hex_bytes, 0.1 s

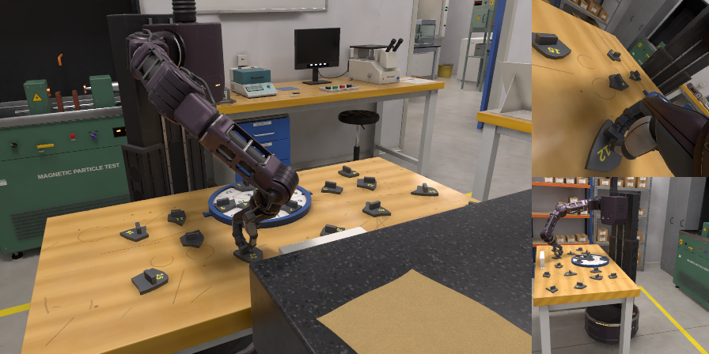R -58 473 780, 0 100 0, -69 0 73, 10, tips 13 28 104, 20 49 106, 6 51 105, -8 33 55, -18 33 50. Base. Camera 497, -1 36 93, 100 3 0

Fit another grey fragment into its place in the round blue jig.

800800800800800800F668017EE8018008008008007F0800800800800800800800800800800
